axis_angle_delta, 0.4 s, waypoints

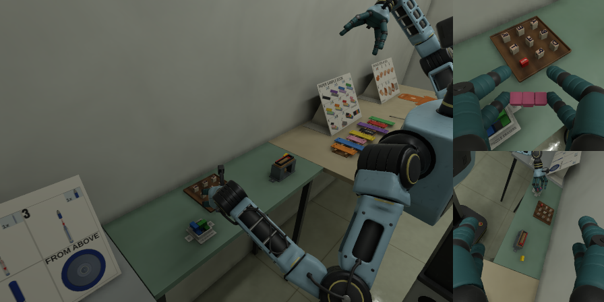R 416 -174 564, -8 76 -64, 81 43 41, 112, tips 19 -66 131, 19 66 131, -19 66 131, -19 -66 131. L 450 405 119, 70 -35 -63, -45 -89 0, 40, tips 19 28 131, 19 -28 131, -19 -30 131, -19 29 132. Base. Camera -94 798 688, 68 -53 -51, -60 -80 2

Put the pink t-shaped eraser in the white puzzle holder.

right position: 0.0 0.0 0.0; rotation: 0.17 -0.93 -0.32 0.1
left position: -0.3 4.3 -0.4; rotation: 0.03 0.00 1.00 20.5; gripper: 4.0; thumb: 0.0 0.0 0.0; index: 0.0 0.0 0.0; middle: 0.0 1.3 -0.3; ring: 0.0 -1.2 -0.3
base: 0.0 0.0 0.0
